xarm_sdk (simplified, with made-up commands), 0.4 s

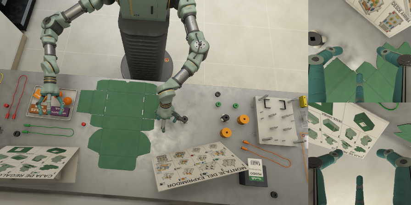R 741 -433 182, 97 13 -20, -10 98 15, 85, tips 0 -50 147, 44 25 147, -44 25 147. L 737 173 111, 44 9 -90, 89 -18 42, 85, tips 0 51 147, 44 -25 147, -44 -25 147. Base. Camera 951 102 1149, -30 0 -95, -7 100 2
right.set_servo_cartesian([740.6, -433.1, 181.8, 144.1, 75.4, 150.7])
right.set_gripper_position(510)
right.move_thumb(0.0, -50.4, 146.6)
right.move_index(43.9, 25.4, 146.8)
right.move_middle(-43.9, 25.4, 146.8)
left.set_servo_cartesian([737.0, 172.9, 111.3, 155.1, -9.0, 82.8])
left.set_gripper_position(510)
left.move_thumb(0.0, 50.9, 146.5)
left.move_index(43.8, -25.3, 146.6)
left.move_middle(-43.8, -25.2, 146.6)
base.move(0.0, 0.0, 0.0)

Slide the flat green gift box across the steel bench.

right.set_servo_cartesian([774.3, -346.3, 146.4, 209.1, 53.9, 223.9])
right.set_gripper_position(512)
right.move_thumb(0.0, -50.6, 146.7)
right.move_index(43.7, 26.1, 146.8)
right.move_middle(-43.7, 26.1, 146.8)
left.set_servo_cartesian([736.8, 172.9, 111.4, 155.0, -9.0, 82.8])
left.move_thumb(0.0, 50.4, 146.7)
left.move_index(44.4, -25.4, 146.8)
left.move_middle(-44.4, -25.4, 146.8)
base.move(-0.1, -0.1, 0.0)
